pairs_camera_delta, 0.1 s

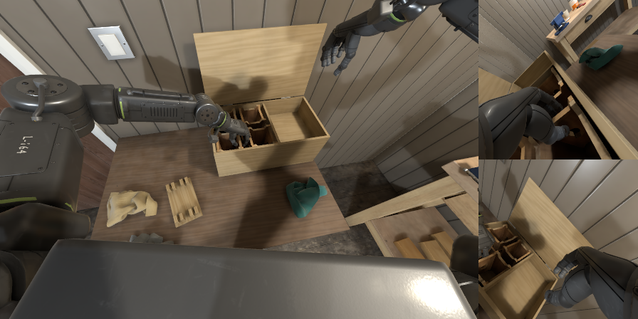R 230 -232 396, 0 53 85, -35 -79 50, 30, tips 13 18 104, 17 61 105, 4 61 105, -11 61 102, -23 63 92. L 1 -63 609, 2 52 86, -97 21 -10, 15, tips 13 -26 104, 21 -54 106, 5 -53 105, -8 -35 50, -18 -34 46. Base. Head 3 57. Camera 612, 0 -54 -84

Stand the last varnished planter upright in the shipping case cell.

R: position x=+0 y=+0 z=+0 rotation rx=-0.1 ry=+0.0 rz=+0.0 grip=-1 thumb thumb_x=+0 thumb_y=+0 thumb_z=+0 middle middle_x=+0 middle_y=+0 middle_z=+0 ring ring_x=+0 ring_y=+0 ring_z=+0 little little_x=-1 little_y=+0 little_z=+0 | L: position x=+1 y=-8 z=-12 rotation rx=+0.0 ry=-0.1 rz=+0.1 grip=+1 thumb thumb_x=+0 thumb_y=+0 thumb_z=+0 index index_x=+0 index_y=+0 index_z=+0 middle middle_x=+0 middle_y=-2 middle_z=+0 ring ring_x=+0 ring_y=+0 ring_z=+0 little little_x=+0 little_y=+0 little_z=-1 | base forward=+0 left=+0 turn_left=+0.0
